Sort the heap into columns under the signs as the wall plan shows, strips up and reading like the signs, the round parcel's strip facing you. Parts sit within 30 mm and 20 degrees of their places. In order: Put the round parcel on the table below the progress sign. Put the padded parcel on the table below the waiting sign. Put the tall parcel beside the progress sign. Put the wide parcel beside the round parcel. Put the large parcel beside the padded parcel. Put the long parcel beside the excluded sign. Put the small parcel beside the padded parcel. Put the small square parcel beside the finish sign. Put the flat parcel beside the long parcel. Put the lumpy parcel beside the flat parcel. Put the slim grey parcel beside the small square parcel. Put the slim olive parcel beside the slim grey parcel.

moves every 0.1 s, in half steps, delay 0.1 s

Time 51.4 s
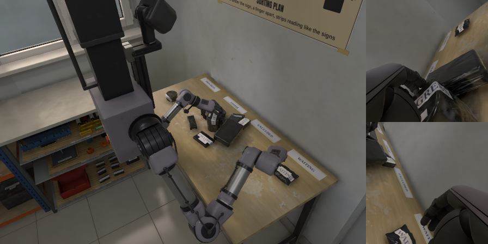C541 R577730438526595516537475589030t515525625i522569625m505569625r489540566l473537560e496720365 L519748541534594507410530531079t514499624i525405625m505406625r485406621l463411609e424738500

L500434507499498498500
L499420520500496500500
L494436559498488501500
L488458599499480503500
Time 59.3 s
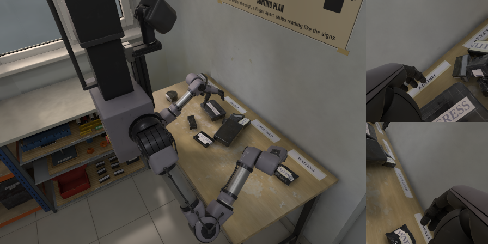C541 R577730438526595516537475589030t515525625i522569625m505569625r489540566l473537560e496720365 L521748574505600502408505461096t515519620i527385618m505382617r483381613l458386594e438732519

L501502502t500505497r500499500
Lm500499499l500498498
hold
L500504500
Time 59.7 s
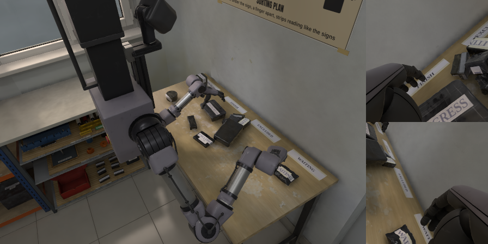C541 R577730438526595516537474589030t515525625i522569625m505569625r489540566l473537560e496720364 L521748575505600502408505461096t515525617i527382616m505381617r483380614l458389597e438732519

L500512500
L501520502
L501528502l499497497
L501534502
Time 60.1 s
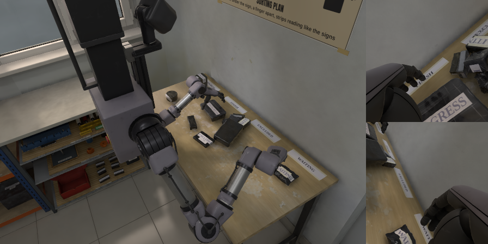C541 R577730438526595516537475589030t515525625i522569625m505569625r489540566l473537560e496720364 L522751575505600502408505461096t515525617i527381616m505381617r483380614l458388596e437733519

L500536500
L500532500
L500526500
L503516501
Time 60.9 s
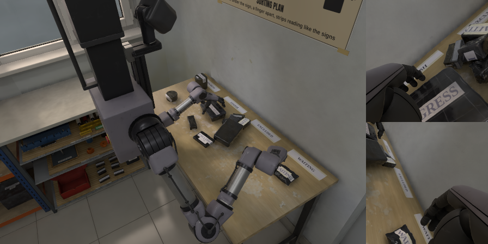C541 R577730438526595516537475589030t515525625i522569625m505569625r489540566l473537560e496720364 L522760575505600502408505461096t515525617i527381616m505381617r483380614l458388596e436733518

Lt500495502i499506504m500505504r501506504l503512508
Lt500495502r501506504l502510506
Lt500495502i500504503m500505503r501505503l501504502
Li499505503m500506503r501506503l501502501
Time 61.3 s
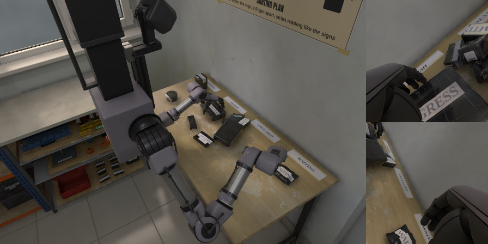C541 R577730438526595516537475589030t515525625i522569625m505569625r489540566l473537560e496720364 L522760575505600502408505461096t515520619i527387620m505386621r483387618l462404606e436733518

Lt500498501i499506503m500505503r501506503l501503502
Lt500497502i499506503m500505503r500505502l501505502
Lt500497502i500501500m500505502r500504501
Lt500499501m500506501r500504501
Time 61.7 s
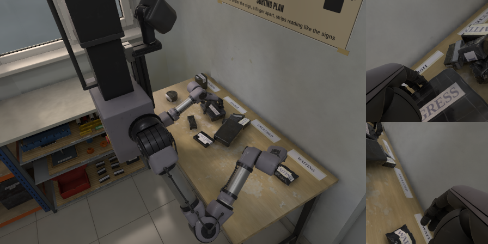C541 R577730438526595516537475589030t515525625i522569625m505569625r489540566l473537560e496720364 L522760575505600502408505461096t515517621i526391623m505393625r484394621l463409608e436733518

Lt500501499m500505500r500502501l501503501
Lt500492502i500504501m500501500l498491496
Lt500477505i499511504m500503501r500503501l498491496
Lt500463505i499517504m500507501r500504501
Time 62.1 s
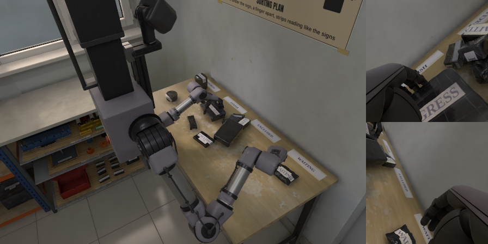C541 R577730438526595516537475589030t515525625i522569625m505569625r489540566l473537560e496720364 L522760575505600502408505461096t515515621i526392623m505394625r484394622l461403606e436733518

Lt501461504i499519504m500511501r500506501
L500502500i499521504r500506501
Lt501465503i499521505m500512501
hold
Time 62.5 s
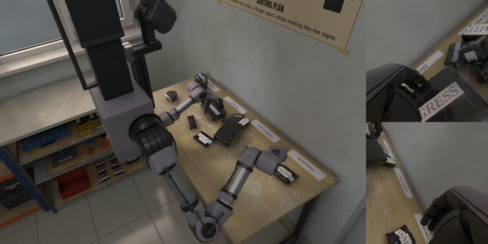C541 R577730438526595516537474589030t515525625i522569625m505569625r489540566l473537560e496720364 L522760575505600502408505461096t515512622i526391622m505393625r484392621l461401605e436733518

hold
L500484500
L500462500
L499430503t501467503i498524506m500515502
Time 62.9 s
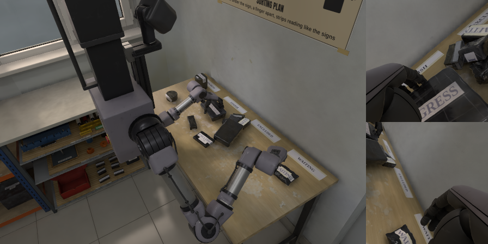C541 R577730438526595516537475589030t515525625i522569625m505569625r489540566l473537560e496720364 L522756575504600502408505461096t515512623i526390622m505392625r484391620l461401605e436733519

L495406511
L483390528
L472386545500498500500
L464388555
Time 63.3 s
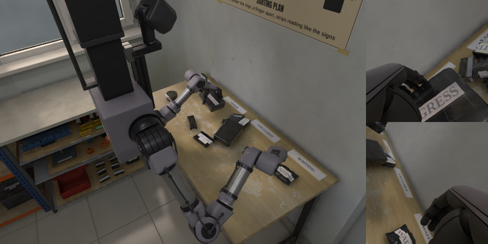C541 R577730438526595516537474589030t515525625i522569625m505569625r489540566l473537560e496720364 L518736580505600502408505460096t515512623i526390622m505392625r484392620l461401605e439730528

L460388560500498500500
L458392564500498500500
L454400569500496500500
L447416576
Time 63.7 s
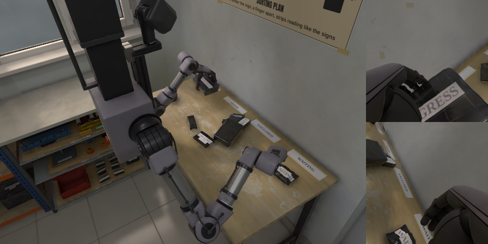C541 R577730438526595516537474589030t515525625i522569625m505569625r489540566l473537560e496720364 L510714593505600502409505459096t515512623i526390622m505392625r484392620l461401605e436721549

L440434587500496500500
L435476593500496500500
L434518596500496500500
L439560586500496500500
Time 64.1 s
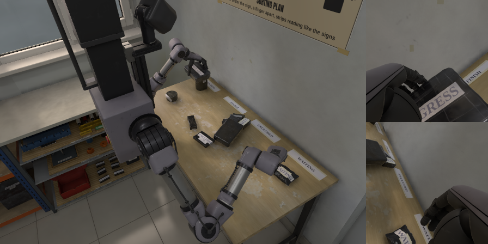C541 R577730438526595516537474589030t515525625i522569625m505569625r489540566l473537560e496720364 L496708612504600502410505456096t515512623i526390622m505392625r484392620l461401605e416710568

L449582575t500467503i498524505
L455598566501496497500
L459604561
L463610556
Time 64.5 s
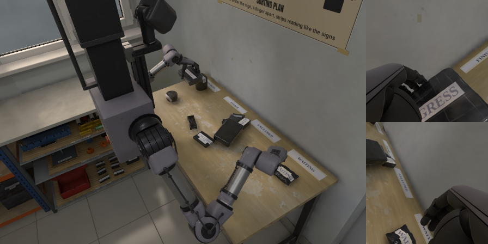C541 R577730438526595516537474589030t515525625i522569625m505569625r489540566l473537560e496720364 L486727626505600502411506454096t515512623i526390622m505393625r484392620l461401605e399707571

L465610552501498502500
L471608543
L479598530502498499500
L490582514
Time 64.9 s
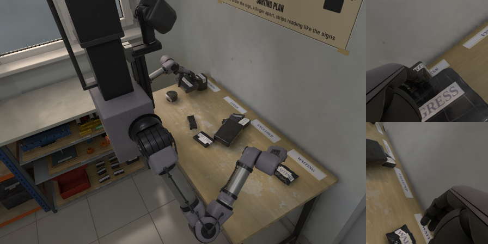C541 R577730438526595516537475589030t515525625i522569625m505569625r489540566l473537560e496720364 L480748635505600502412506453096t515512623i526390622m505393625r484392620l461401605e398710568

L497568502t500468503r501508502
L502548499
L502536499501500502500
L501516502
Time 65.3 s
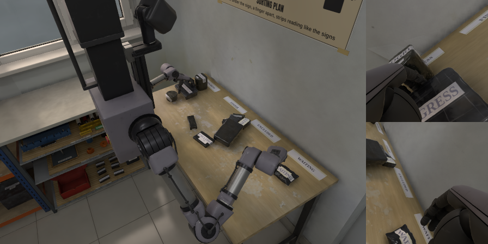C541 R577730438526595516537475589030t515525625i522569625m505569625r489540566l473537560e496720364 L479759636505600502412506453096t515513623i526390622m505393625r484392621l461401605e400714565

L500508500
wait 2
L499506498t499484503i499512504m500507501r501504501
L499500498t500501500i500501500m500501500r500501500
L497488499i500499500m500499500r500499500l500499500
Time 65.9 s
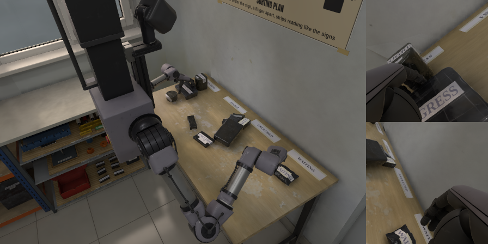C541 R577730438526595516537474589030t515525625i522569625m505569625r489540566l473537560e496720364 L479759636504600502412505453096t515513622i526390622m505392625r484392621l461401605e401714565

L497470499i500499499m500499499r500499499l500499499
L496446498t500498500i500499499m500498499r500498499l500499499
L493428493t500501500i500498499r500498499
L481418474t500505497i501495497m500495497r499495497l498492495
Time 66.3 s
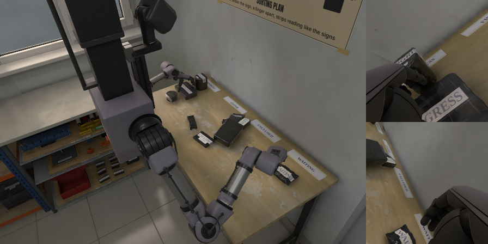C541 R577730438526595516537474589030t515525625i522569625m505569625r489540566l473537560e496720364 L479751636505600503412506453096t515514622i527389621m505391624r484390620l461402605e396710567

L469418456t500507496i501493495m500493495r499492495l497486491
L464426449m500494496l497488492
L469438453i500497498m500498498r500497498l499494496
L480456466497500499500i500501500m500500501l499498498
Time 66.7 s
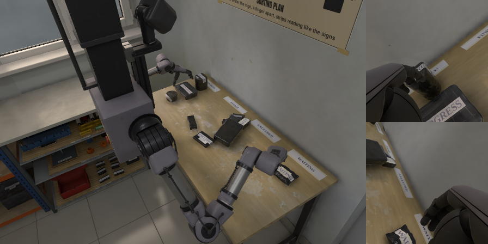C541 R577730438526595516537474589030t515525625i522569625m505569625r489540566l473537560e496720364 L473735627505600503412506453096t515521618i527382617m505384620r483383615l459392599e377694574

L490474481i500502502m500501501r500502501
L496488491i500503502r500502502
Li500503502r500502502
Ll500498498
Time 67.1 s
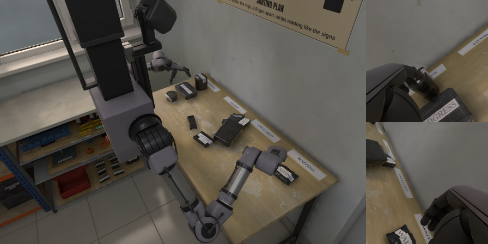C541 R577730438526595516537474589030t515525625i522569625m505569625r489540566l473537560e496720364 L471730623505600502412505453096t515521618i527384618m505385621r483384616l459393600e372684576

L500500500
R500498500 L501498497500502500500
R496490501 L506496487501506497500l500498498
R492480503 L516490473502512496500
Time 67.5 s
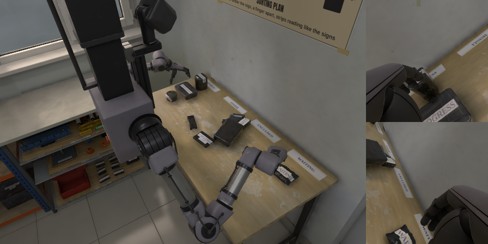C541 R577729438526595516537474589030t515525625i522569625m505569625r489540566l473537560e496720364 L471729622506600502411506455096t515521618i527386619m505385621r483385617l459394601e372683577

R486464504501500502500 L528482448506520494500
R483448507 L541472425508530490500
R480442506 L551468406508538487500
R480446506 L554464400511540488500
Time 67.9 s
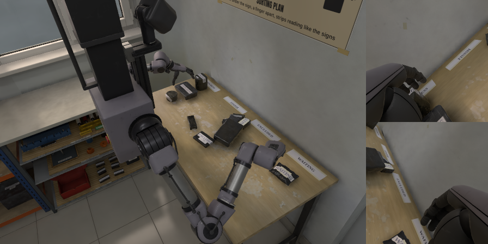C541 R573720439526595517537474589030t515525625i522569625m505569625r489540566l473537560e499717362 L479724608513599506405514473096t515521618i527386619m505385621r483385617l460395601e371683576

R483456507 L558460392513542487500
R489470502 L556462393514542488500
R494486502 L553466403512540490500
L548468413512536490500
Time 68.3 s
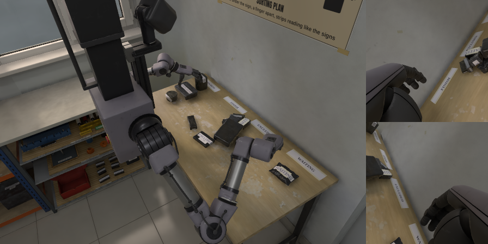C541 R570713440526595516537474589030t515525625i522569625m505569625r489540566l473537560e501714360 L492716586523597510403523505096t515521618i527386619m505385621r483385617l460395601e382703570

L534478439510524493500
L521486460507516496500
L510492479
hold
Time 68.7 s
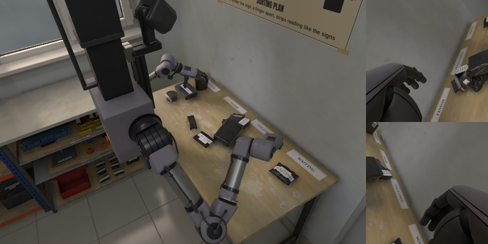C541 R571713440526595517537474589030t515525625i522569625m505569625r489540566l473537560e501714360 L497713577529595512405526519096t515521618i527386619m505385621r483385617l460395601e392713564

hold
hold
L500502500
hold
B499498502
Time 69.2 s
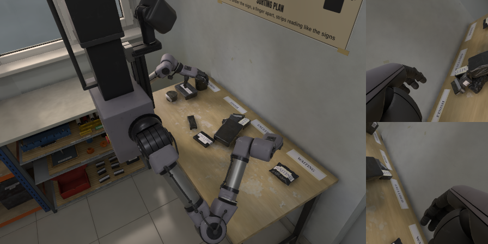C541 R570713440526595517537474589030t515525625i522569625m505569625r489540566l473537560e501714360 L497713577529595512405526519096t515521618i527386619m505385621r483385617l460395601e392713564

B498490508
B496479517
B494467526
B492456534
